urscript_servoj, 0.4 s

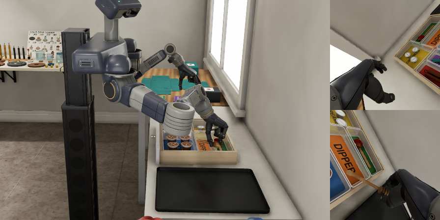R joints 42 82 -95 112 51 -75 48, 466 -122 899, -2 -21 -98, 92 39 -10, 7, tips 15 31 124, 15 62 125, 7 45 63, -10 43 56, -22 42 51. L joints 93 62 -58 106 77 -90 -15, 397 420 982, 0 0 -100, -97 26 0, 70, tips 15 -4 124, 24 -89 126, 6 -89 125, -10 -40 66, -21 -39 60. Torso joints 540. Base. Camera 211 -1525 1531, 3 94 -33, 100 -2 2
servoj([0.7372, 1.4317, -1.6521, 1.9538, 0.8892, -1.3070, 0.8307]) # right
rq_move(236) # right
set_thumb([0.015, 0.031, 0.124]) # right
set_index([0.015, 0.062, 0.125]) # right
set_middle([0.007, 0.045, 0.063]) # right
set_ring([-0.010, 0.043, 0.056]) # right
set_little([-0.022, 0.042, 0.051]) # right
servoj([1.6254, 1.0812, -1.0078, 1.8458, 1.3495, -1.5670, -0.2583]) # left
rq_move(68) # left
set_thumb([0.015, -0.004, 0.124]) # left
set_index([0.024, -0.089, 0.126]) # left
set_middle([0.006, -0.089, 0.125]) # left
set_ring([-0.010, -0.040, 0.066]) # left
set_little([-0.021, -0.039, 0.060]) # left
set_torso([0.540])
set_base([0.000, 0.000, 0.0000])

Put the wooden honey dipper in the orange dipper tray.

servoj([0.3428, 1.4231, -1.6205, 1.8231, 0.8491, -1.6434, 1.2714]) # right
rq_move(255) # right
set_thumb([0.016, 0.044, 0.120]) # right
set_index([0.017, 0.051, 0.121]) # right
set_ring([-0.010, 0.042, 0.056]) # right
set_little([-0.022, 0.042, 0.050]) # right
servoj([1.6258, 1.0816, -1.0064, 1.8455, 1.3513, -1.5679, -0.2585]) # left
rq_move(67) # left
set_middle([0.006, -0.090, 0.125]) # left
